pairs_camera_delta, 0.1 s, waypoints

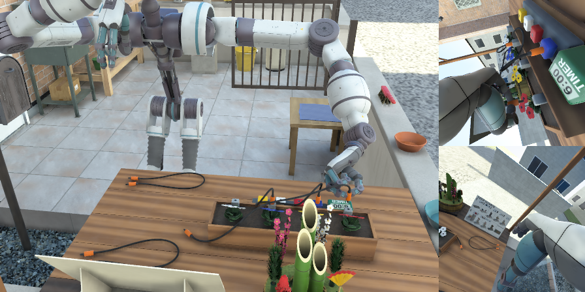R -303 -274 1215, 1 87 49, -19 48 -85, 119, tips 21 -14 152, 30 130 154, 6 130 155. L 400 153 1245, 15 75 -64, 98 -3 20, 2, tips 24 -41 133, 27 -69 136, 9 -56 78. Camera 926, -2 -87 -50

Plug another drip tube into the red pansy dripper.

R: position x=-1 y=+0 z=+0 rotation rx=+0.3 ry=+0.2 rz=-0.1 | L: position x=+7 y=+8 z=+2 rotation rx=-1.1 ry=+0.9 rz=-1.2 grip=-2 thumb thumb_x=+1 thumb_y=-6 thumb_z=-3 index index_x=+1 index_y=+6 index_z=-4 middle middle_x=+0 middle_y=+0 middle_z=+0
